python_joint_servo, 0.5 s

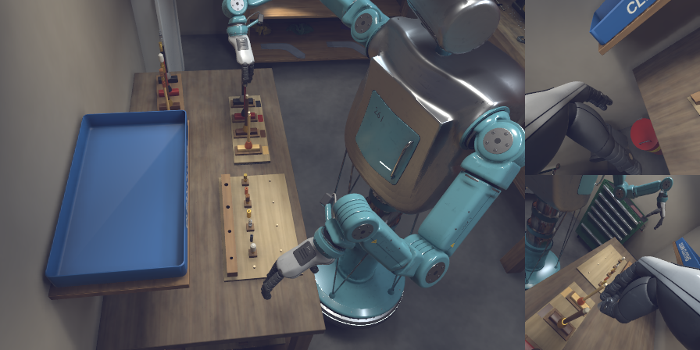R joints 39 95 -45 98 131 -72 -83, 338 -443 272, 0 1 -100, 21 98 1, 2, tips 15 37 124, 24 52 126, 6 56 125. L joints 43 17 -10 108 18 -106 15, 536 247 292, 0 0 -100, -100 0 0, 96, tips 15 12 123, 21 -106 124, 4 -106 125. Torso joints 396. Base. Camera 782 552 1104, -30 -56 -77, -90 43 4
right.servo_j([0.686, 1.665, -0.791, 1.715, 2.281, -1.257, -1.446])
right.gripper.move(0.002)
right.move_thumb(0.015, 0.037, 0.124)
right.move_index(0.024, 0.052, 0.126)
right.move_middle(0.006, 0.056, 0.125)
left.servo_j([0.742, 0.298, -0.175, 1.878, 0.310, -1.845, 0.259])
left.gripper.move(0.096)
left.move_thumb(0.015, 0.012, 0.123)
left.move_index(0.021, -0.106, 0.124)
left.move_middle(0.004, -0.106, 0.125)
torso.move(0.396)
base.move(0.000, 0.000, 0.000)

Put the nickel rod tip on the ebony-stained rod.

right.servo_j([0.674, 1.665, -0.813, 1.377, 2.314, -1.548, -1.837])
right.gripper.move(0.000)
right.move_thumb(0.016, 0.048, 0.120)
right.move_index(0.023, 0.047, 0.124)
right.move_middle(0.006, 0.048, 0.122)
